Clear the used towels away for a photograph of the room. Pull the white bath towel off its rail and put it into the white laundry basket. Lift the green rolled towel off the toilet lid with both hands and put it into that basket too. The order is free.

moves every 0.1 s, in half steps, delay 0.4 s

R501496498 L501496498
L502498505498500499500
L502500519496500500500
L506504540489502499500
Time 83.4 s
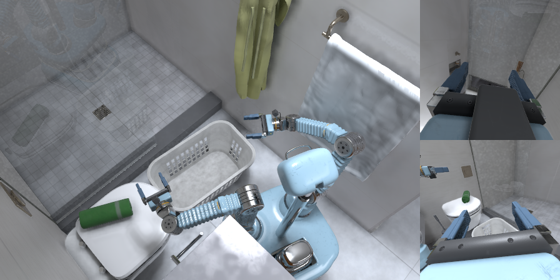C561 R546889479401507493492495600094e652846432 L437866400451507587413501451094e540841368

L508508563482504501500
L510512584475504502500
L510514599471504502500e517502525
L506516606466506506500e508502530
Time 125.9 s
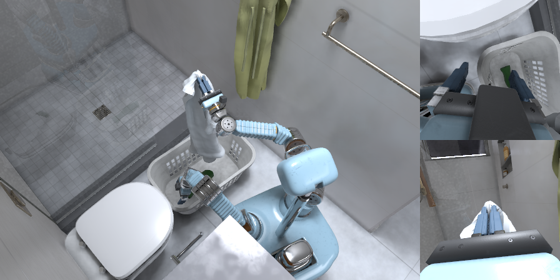C561 R491805488453466582587500550008e593854440 L461969422466594494482500598094e500850381

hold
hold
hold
R504506500498498499500
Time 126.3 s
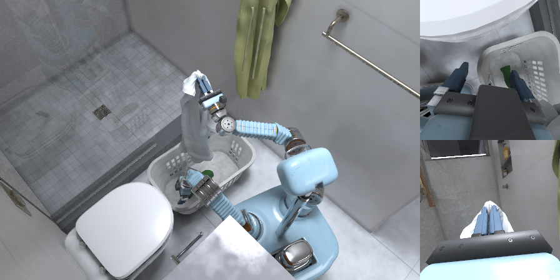C561 R491805488453466582587500550008e593854440 L461969422466594494482500598094e500850381

R504522500495498496500
R505546504492496494500
R505566504489496491500
R506590507485494489500
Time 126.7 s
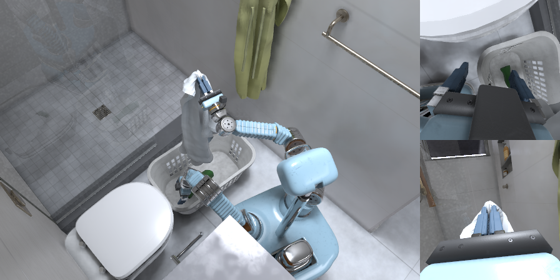C561 R491805488453466582587500550008e593854440 L461969422466594494482500598094e500850381

R505610509483494485500
R505622509480494482500
R505628509478494481500
R504632506478492481500e524498511
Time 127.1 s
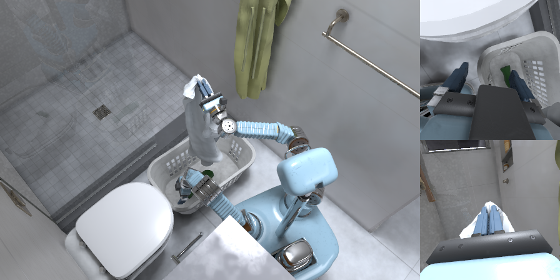C561 R492814489451472582586499551008e597853441 L461969422466594494482500598094e500850381

R504634506478492481500
R505632504478494481500
R504632502478494481500
R502632501478494481500
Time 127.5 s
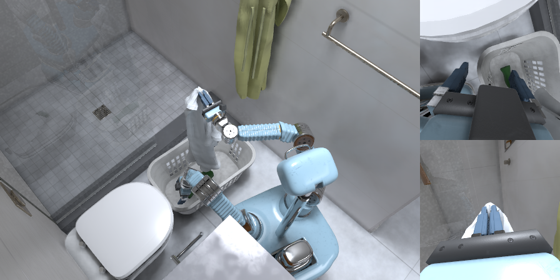C561 R492837491446488583584496554008e604851444 L461969422466594494482500598094e500850381

R503632499476492480500
R503630499478492481500
R504630500478492481500
R504634500478494481500
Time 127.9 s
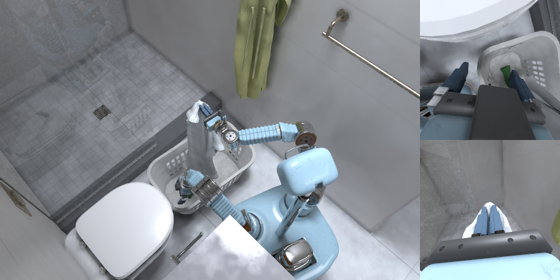C561 R492864492442508581581494558008e606852447 L461969422466594494482500598094e500850380

R504632500478494481500
R503634497478494481500
R504630500478492481500
R505630498477492483500
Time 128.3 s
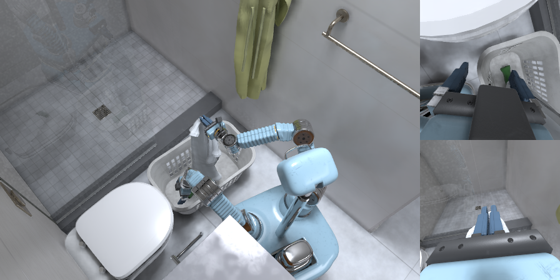C561 R493891492441527576577493563008e605854451 L461969422466594494482500598094e500850380

R505632498477492483500
R504634495478494481500
R505632498476494480500
R505630498478492481500
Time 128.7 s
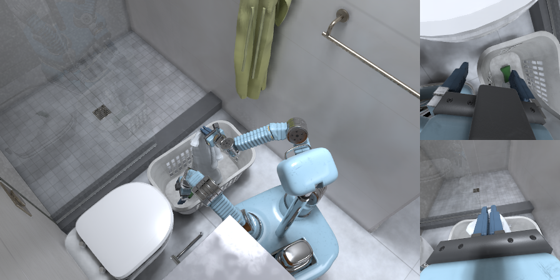C561 R493918492443545568574493567008e600860457 L461969422466594494482500598094e500850380

R508630497478492481500
R506630496478492481500
R506630496477492483500
R506628496479494484500
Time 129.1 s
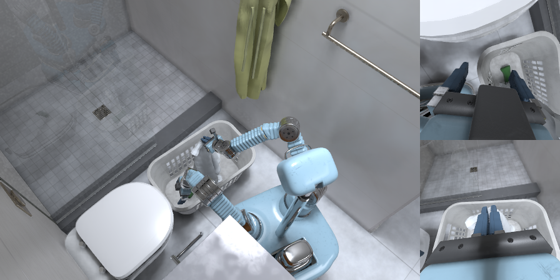C561 R494944492447562558571495570008e594868464 L461969422466594494482500598094e500850380

R506624496481494485500
R503616497482494487500
R505610498485494489500
R503600497490496493500
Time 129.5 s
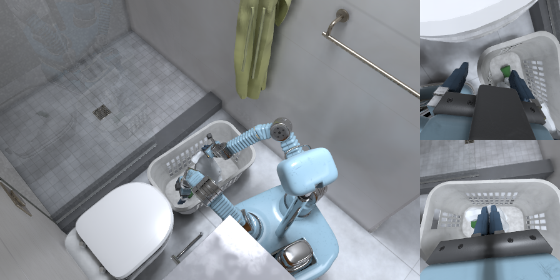C561 R495971492454576546567497574007e587880471 L461969422466594494482500598094e500850380

R503592497
R503584499
R501580498
R502578501
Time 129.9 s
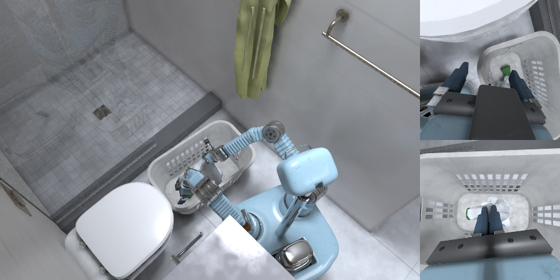C561 R495995491461585534565499576007e581894475 L461969422466594494482500598094e500850380

R500574500
R501564498
R501552498
R500534500
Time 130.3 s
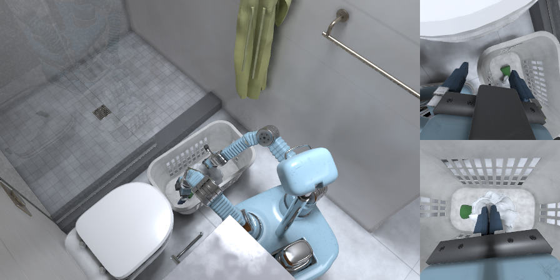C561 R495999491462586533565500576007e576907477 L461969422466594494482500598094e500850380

R500522500
R501510498
hold
hold
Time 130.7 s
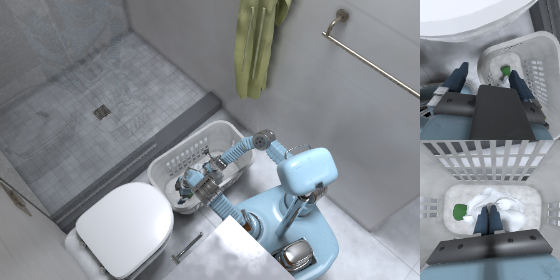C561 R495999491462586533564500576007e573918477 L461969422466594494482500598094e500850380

hold
hold
hold
R499498502
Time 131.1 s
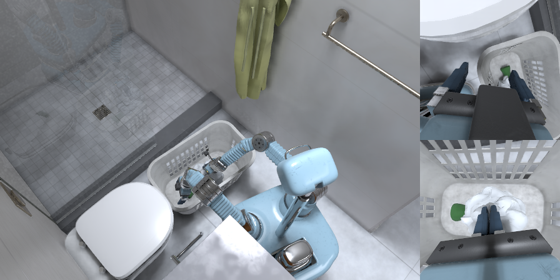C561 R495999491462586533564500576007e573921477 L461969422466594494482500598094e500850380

R497498501
hold
hold
hold
hold
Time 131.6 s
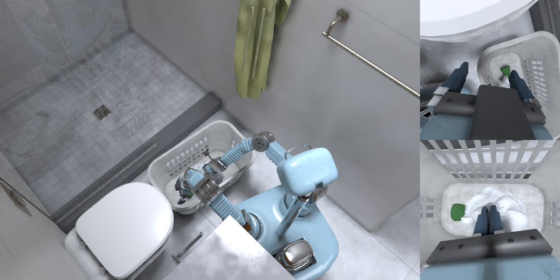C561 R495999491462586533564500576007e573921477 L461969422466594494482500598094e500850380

R500496500498498499540
R501496498498498499540
R501496498500500500540
R503494499500500500540
R500486500500500500530
R499476502
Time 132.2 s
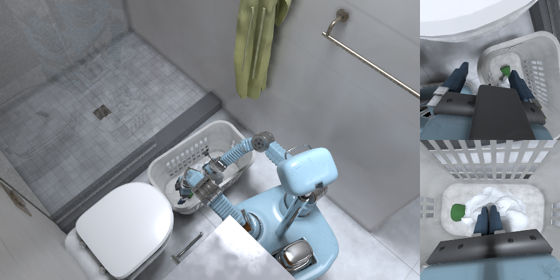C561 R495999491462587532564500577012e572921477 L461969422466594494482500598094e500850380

R500458500
R503438499
R506418496
R508404493
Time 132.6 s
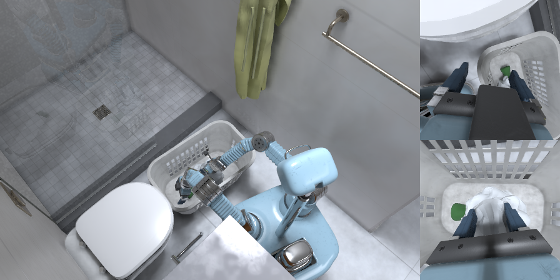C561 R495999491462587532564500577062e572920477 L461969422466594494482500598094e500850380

R511392490
R515388487
R517388486
R517394486
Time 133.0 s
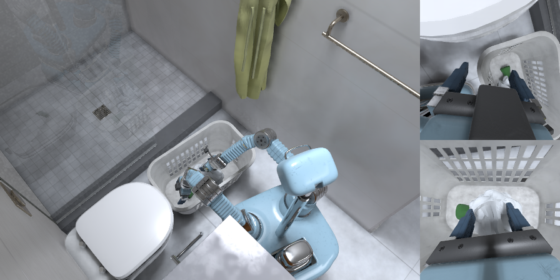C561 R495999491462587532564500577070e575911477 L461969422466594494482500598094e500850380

R515410487500500500500
R513424491
R509446491
R507462494
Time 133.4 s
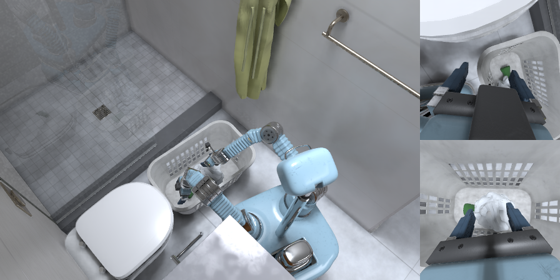C561 R498998489462587532564500577070e581895476 L461969422466594494482500598094e500850380

R503480497
hold
hold
hold
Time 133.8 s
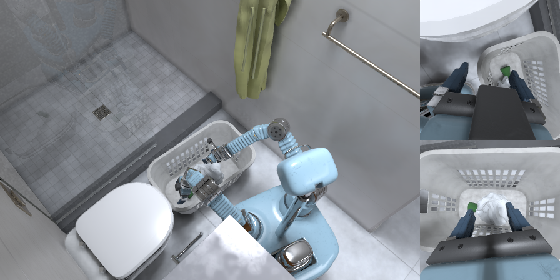C561 R500983486462587532564500577070e587884474 L461969422466594494482500598094e500850380

hold
hold
hold
hold
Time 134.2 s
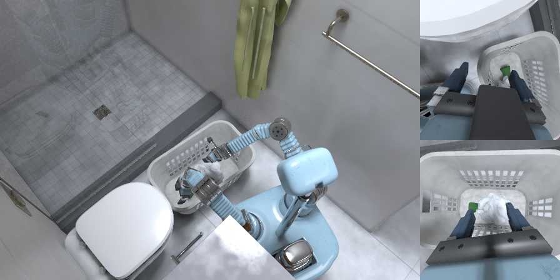C561 R501981486462587532564500577070e588883473 L461969422466594494482500598094e500850380

hold
hold
hold
hold
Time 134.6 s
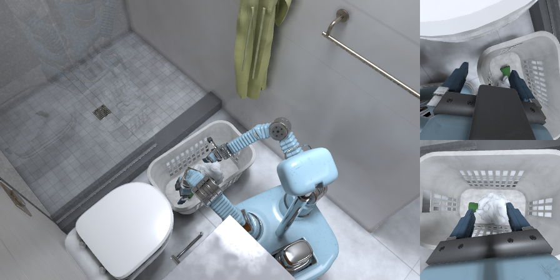C561 R501981486462587532564500577070e588883473 L461969422466594494482500598094e500850380

hold
hold
hold
hold
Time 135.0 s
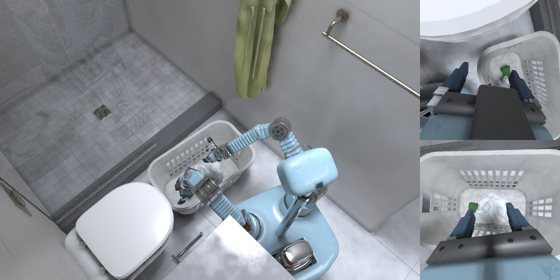C561 R501981486462587532564500577070e588883473 L461969422466594494482500598094e500850380

done
